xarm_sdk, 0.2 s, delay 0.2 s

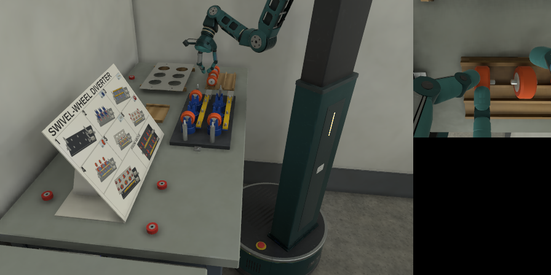R 429 108 84, 0 0 -100, 22 -98 0, 43, tips 0 -12 152, 55 32 153, -12 7 152. Base. Camera -655 1026 632, 64 -54 -55, -65 -76 1
arm.set_servo_cartesian([428.7, 108.2, 83.5, -179.8, -0.1, 12.7])
arm.set_gripper_position(247)
arm.move_thumb(0.0, -12.1, 152.3)
arm.move_index(55.1, 31.8, 152.6)
arm.move_middle(-11.7, 6.8, 152.0)
base.move(0.0, 0.0, 0.0)

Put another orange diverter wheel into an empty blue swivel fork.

arm.set_servo_cartesian([428.6, 108.5, 83.5, -179.8, -0.1, 12.7])
arm.set_gripper_position(256)
arm.move_thumb(0.0, -12.2, 151.8)
arm.move_index(47.7, 27.3, 154.5)
arm.move_middle(-21.7, 12.8, 154.8)
